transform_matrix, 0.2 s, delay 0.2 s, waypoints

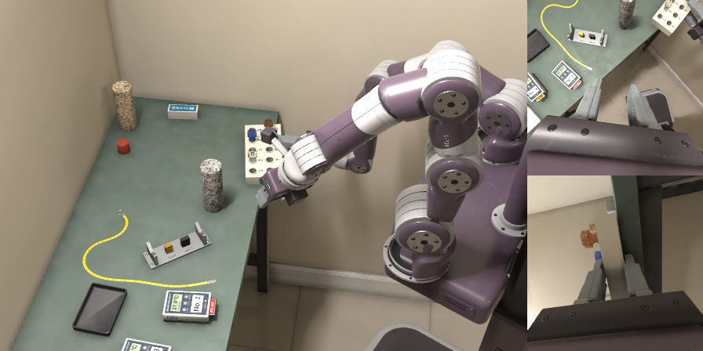R 590 -98 15, 93 38 0, -1 0 -100, 31. L 354 260 284, 46 -11 -88, -41 -91 -10, 40. Base. Camera -234 1102 1410, 41 -56 -72, -81 -58 0
right matrix: 0.377 -0.006 0.926 0.590 -0.926 0.001 0.377 -0.098 -0.003 -1.000 -0.005 0.015; gripper: 0.031
left matrix: 0.787 -0.409 0.462 0.354 -0.406 -0.907 -0.111 0.260 0.464 -0.100 -0.880 0.284; gripper: 0.040
base: 0.000 0.000 0.000

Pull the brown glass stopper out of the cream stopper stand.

right matrix: 0.378 -0.014 0.926 0.590 -0.926 -0.005 0.378 -0.097 -0.001 -1.000 -0.015 0.018; gripper: 0.012
left matrix: 0.766 -0.405 0.500 0.420 -0.391 -0.910 -0.139 0.187 0.511 -0.088 -0.855 0.268
base: 0.000 0.000 -0.001
